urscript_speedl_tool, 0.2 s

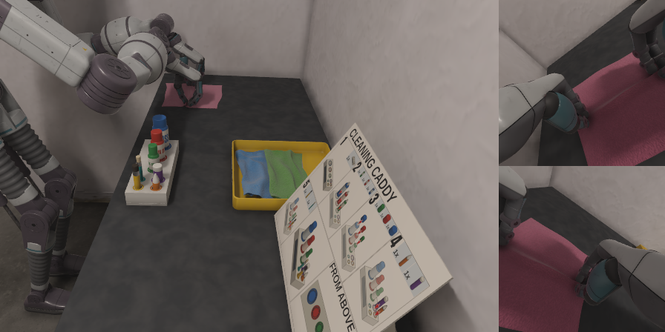R -197 592 1376, 1 100 1, 100 -1 2, 0, tips 22 42 151, 30 63 152, 6 61 153. L -211 589 1576, 1 100 1, -100 1 -3, 0, tips 22 -42 155, 30 -60 154, 6 -61 155. Base. Camera 611, 3 54 84, 100 -6 0

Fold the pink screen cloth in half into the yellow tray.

speedl(in_tool([0.000, 0.000, 0.000, 0.00, 0.00, 0.00]), a=5) # right
rq_move(255) # right
set_thumb([0.003, 0.022, -0.010]) # right
set_index([0.000, -0.016, -0.006]) # right
set_middle([0.001, -0.006, -0.003]) # right
speedl(in_tool([0.000, 0.000, 0.000, 0.00, 0.00, 0.00]), a=5) # left
rq_move(255) # left
set_thumb([0.000, -0.012, 0.000]) # left
set_index([0.000, 0.000, 0.000]) # left
set_middle([0.000, 0.000, 0.000]) # left
set_base([0.000, 0.000, 0.00])
